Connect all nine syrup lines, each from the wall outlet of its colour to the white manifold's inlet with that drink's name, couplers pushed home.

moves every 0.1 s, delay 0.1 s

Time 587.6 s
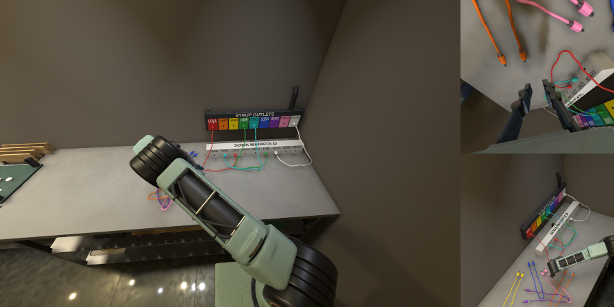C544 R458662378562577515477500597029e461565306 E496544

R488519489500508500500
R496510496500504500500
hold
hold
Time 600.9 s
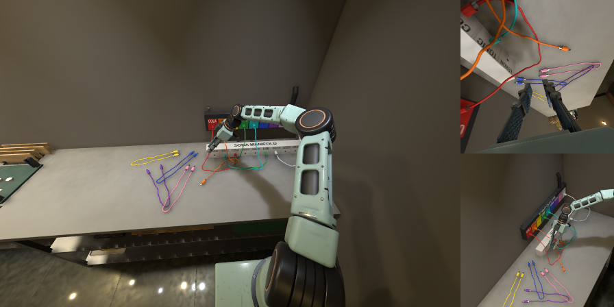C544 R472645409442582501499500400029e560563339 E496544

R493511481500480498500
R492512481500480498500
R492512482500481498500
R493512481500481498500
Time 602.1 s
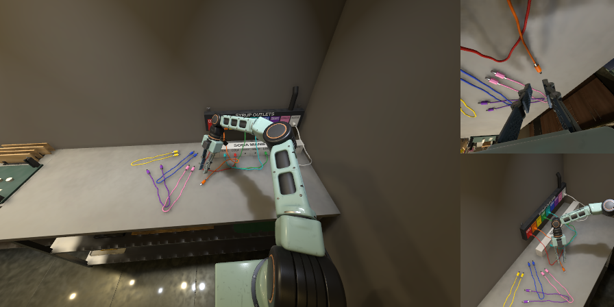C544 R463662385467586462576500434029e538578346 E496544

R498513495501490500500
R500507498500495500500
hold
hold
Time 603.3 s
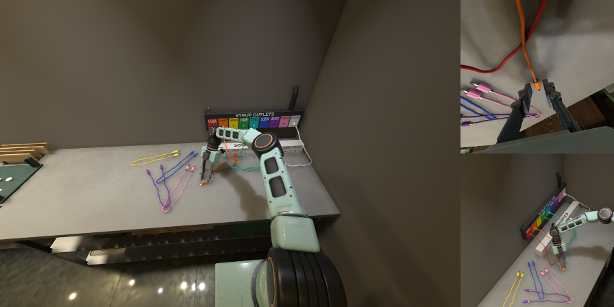C544 R464680384472586458583500444029e534589347 E496544

Re499502500
hold
R500499500500500500470
hold
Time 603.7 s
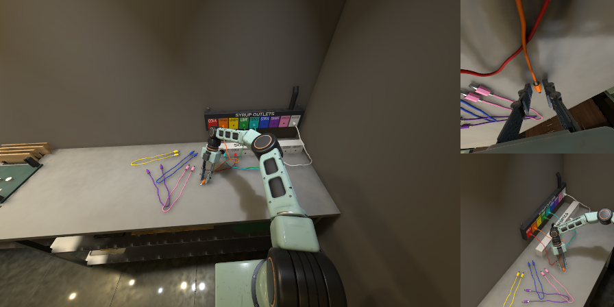C544 R464680384472586458583500444027e533589347 E496544

hold
hold
hold
hold
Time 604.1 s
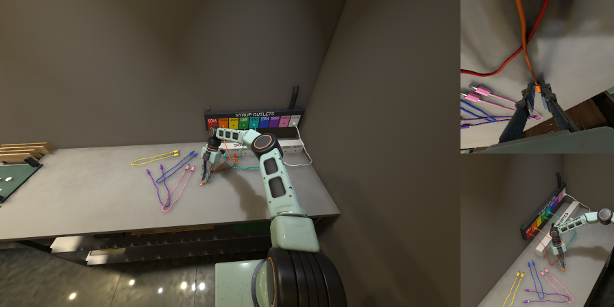C544 R464680384472586458583500444014e533589347 E496544

hold
hold
R500486500500504500500
R500473500500509500500
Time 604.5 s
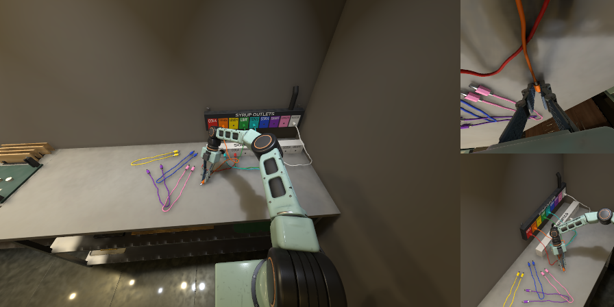C544 R464678384471586459581500442014e535587347 E496544

R505467501501513500500
R508469503500517500500
R511472504499519500500e533475492
R512476504499519500500e532479491
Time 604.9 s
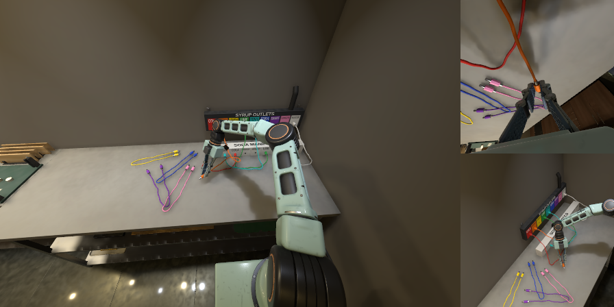C544 R467665385462587468565500424014e547575345 E496544

R513479505500519501500
R513480505500520500500
R513481505500520500500
R514482505500519500500
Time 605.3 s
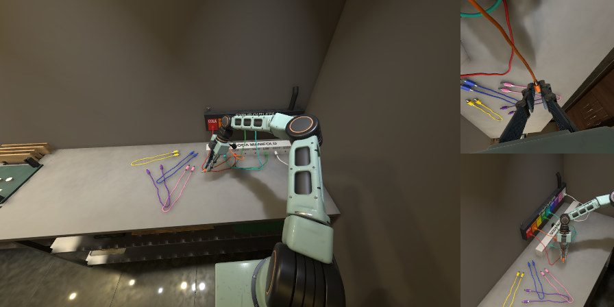C544 R472656387454587481540500408014e559565340 E496544

R515484505499519501500
R516485506499519500500
R517488506500519500500
R517489506500519500500
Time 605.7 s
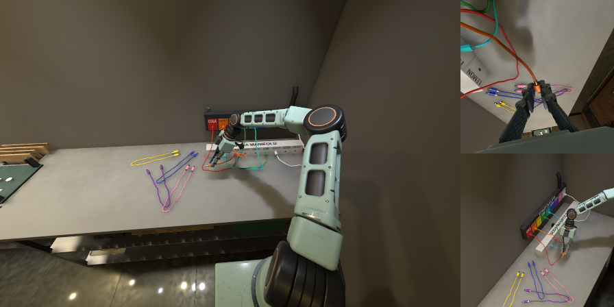C544 R479650390450587494512500401014e567554333 E496544

R519491507500519500500
R519493507500519500500
R520494508500519500500
R521495508500519500500
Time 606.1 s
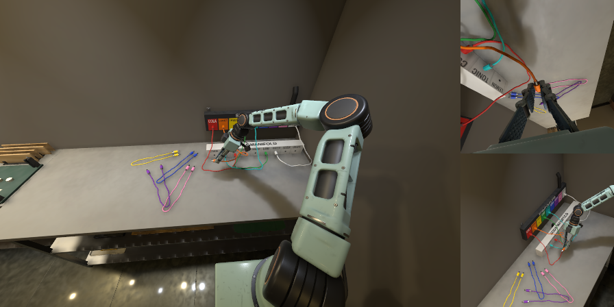C544 R487646393451587509483500401014e570545326 E496544

R522497508500519500500
R523499508500520499500
R523499508500520499500
R523500508500519500500
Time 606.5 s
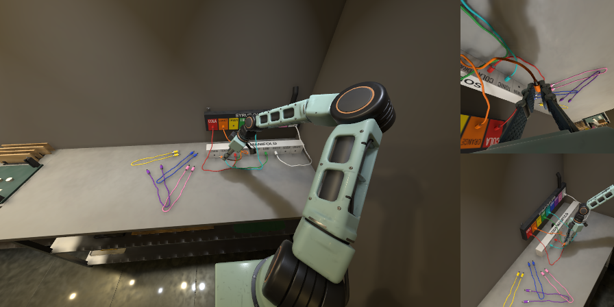C544 R497645397456587522455500411014e570536320 E496544

R523501508500519500500
R524502509500520500500
R522502508500520499500
R523503509501519499500
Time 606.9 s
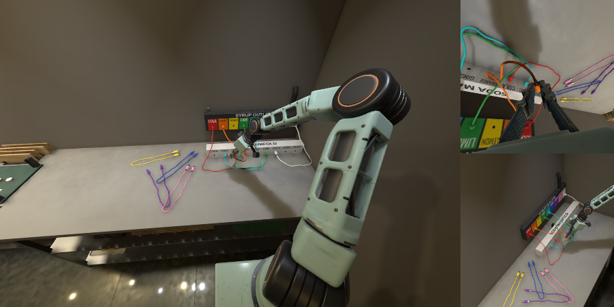C544 R507646400464587534431500428014e565529317 E496544

R522504508501519500500
R522506508500519500500
R522508508500520499500
R521510508500520499500
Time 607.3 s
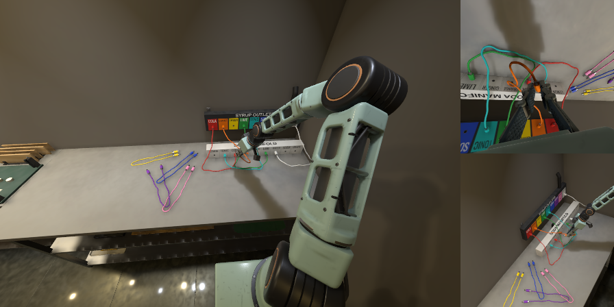C544 R517649404475587543413500451014e555525316 E496544

R520513509500520500500
R519518512500519500500
R515525517500518499500
R510531520501515499500
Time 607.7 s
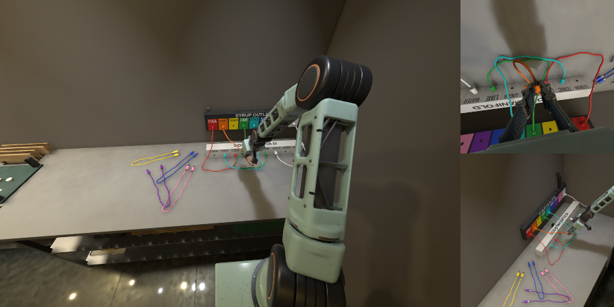C544 R525657409488587548403500477014e542527322 E496544

R505535520501512500500
R501535520500508500500
R499531517500506499500
R498524513501504499500
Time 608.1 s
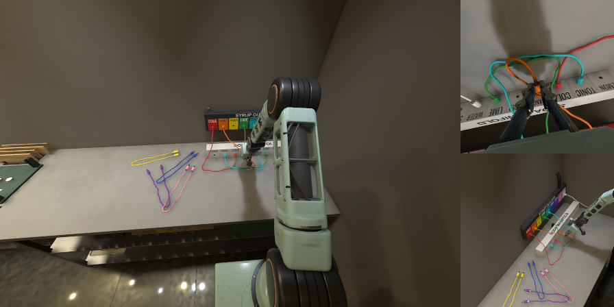C544 R526672417495587549400500491014e532539332 E496544

R499512507501502500500
R500504503
hold
hold
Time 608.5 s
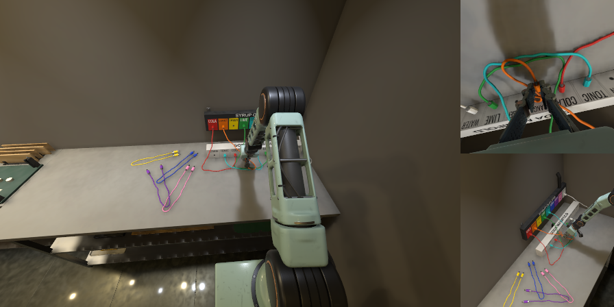C544 R525675420496587550400500493014e531542334 E496544

R501500497495500500500
R501500495490500499500
R501501494486500499500
R500502491483500499500
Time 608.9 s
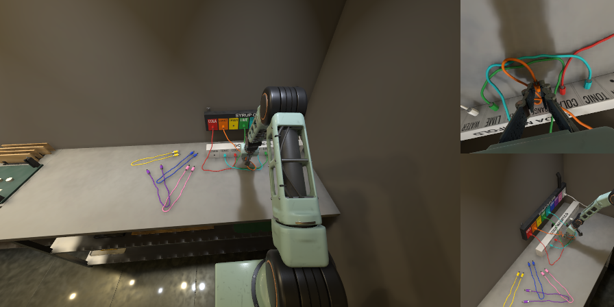C544 R526675418497592538400500493014e532542334 E496544

R501499489482500499500
R500495488483500498500
R498485484488500499500
R497475482494500500500
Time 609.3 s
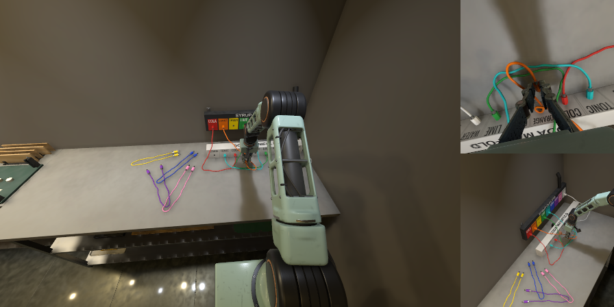C544 R525673412499599516400500493014e533544335 E496544

R498467485502500500500
R498466491508500500500
R498468499513500501500
R499473504515500501500
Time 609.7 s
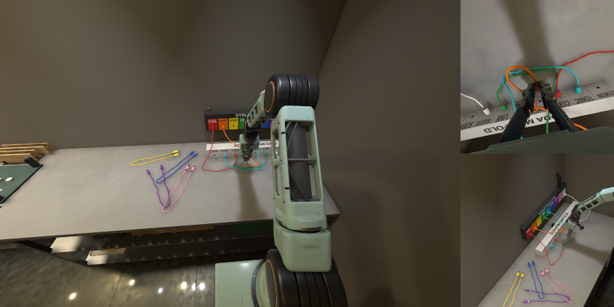C544 R524659408498596526400500492014e532530326 E496544

R500479506513501501500
R499485505509500501500
R499492503505500501500
R500497501502500500500
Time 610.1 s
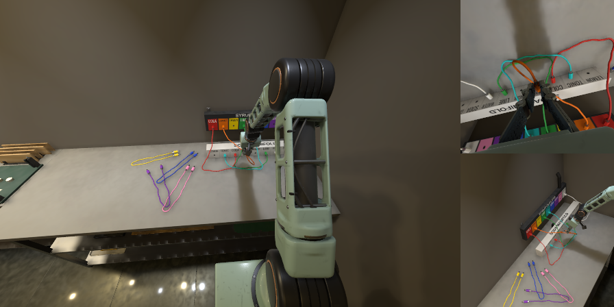C544 R524652410497592540400500493014e532524320 E496544

hold
hold
R506501507502500500500
R513503515504500500500
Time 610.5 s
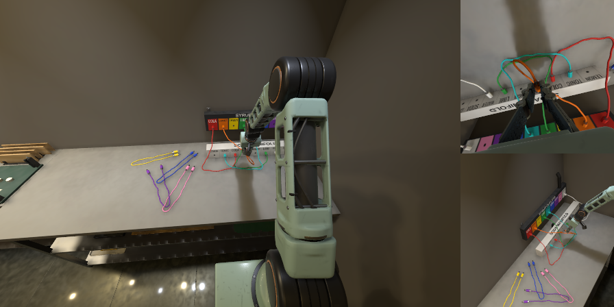C544 R525652411497591541400500493014e532525320 E496544

R518504519505500501500
R519504519506500501500
R516508518505500500500
R512512516504500500500
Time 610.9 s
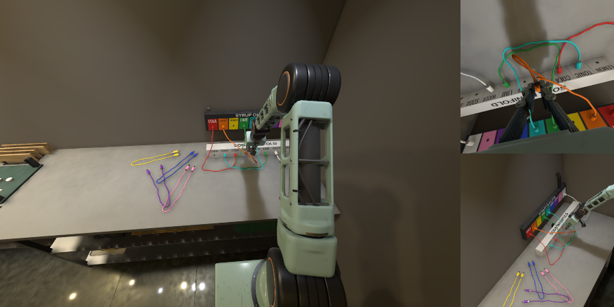C544 R533654420497588548400500493014e538529324 E496544

R507515512
R505515507
R502509503
hold
